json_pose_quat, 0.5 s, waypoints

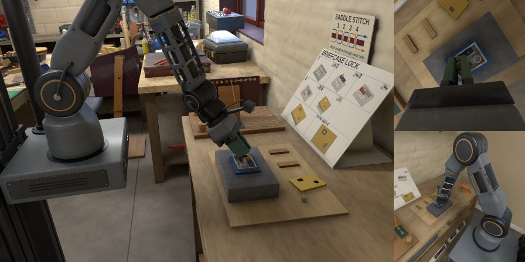R 497 -65 93, 54 -29 -79, -48 -88 0, 10. Base. Camera 268 -790 507, 13 90 -42, 98 -17 -5
{"arm": {"position": [0.497, -0.065, 0.093], "rotation": [0.078, 0.917, -0.235, 0.314], "gripper": 0.010}, "base": [0.000, 0.000, 0.000]}

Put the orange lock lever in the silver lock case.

{"arm": {"position": [0.497, -0.065, 0.089], "gripper": 0.025}}
